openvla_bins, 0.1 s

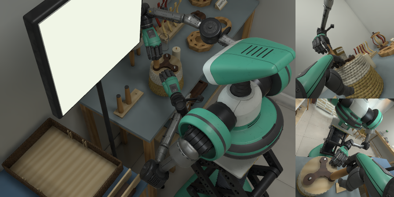R 39 -217 1776, 5 62 78, 38 71 -59, 36, tips 15 21 124, 21 72 125, 4 72 125, -12 73 122, -28 74 109. L 113 -86 1836, -15 -17 97, 27 94 21, 78, tips 15 0 124, 20 -93 126, 4 -93 125, -13 -94 121, -28 -95 107. Base. Camera 1506, -4 -62 -78

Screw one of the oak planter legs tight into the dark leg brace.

128 128 128 128 128 129 44 128 131 128 128 126 128 128 125 128 128 126 128 128 126 128 128 128 128 128 128 128 168 128 128 128 129 129 128 128 128 128 128 128 128 128 128 128 128 128 128
